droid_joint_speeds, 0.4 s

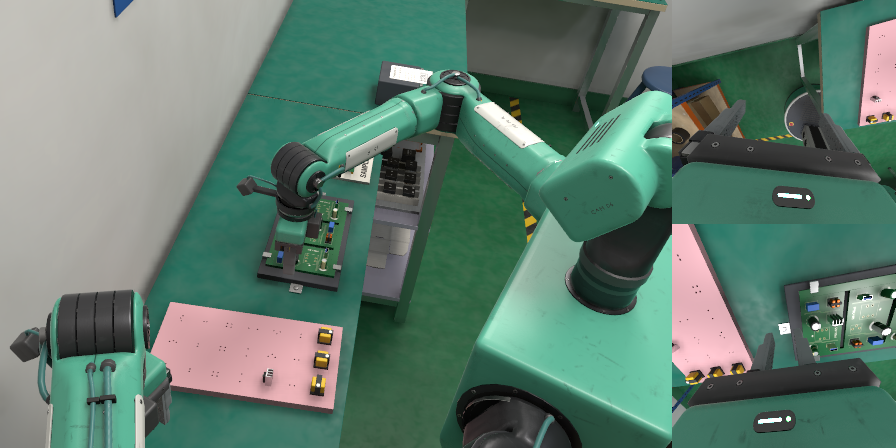R joints 89 37 -92 111 -92 88 52, 528 -124 72, 0 -1 -100, 38 -92 1, 29. L joints 109 75 -90 122 105 -103 49, 440 376 223, 0 0 -100, 0 -100 0, 110. Torso joints 543. Camera 109 632 915, 31 -69 -65, -86 -49 11

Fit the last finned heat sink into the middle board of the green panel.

[-0.01, -0.58, 0.01, 0.01, -0.01, 0.02, 0.55, 0.74, 0.00, 0.00, 0.00, 0.00, 0.00, 0.00, 0.00, 0.00, 0.001]
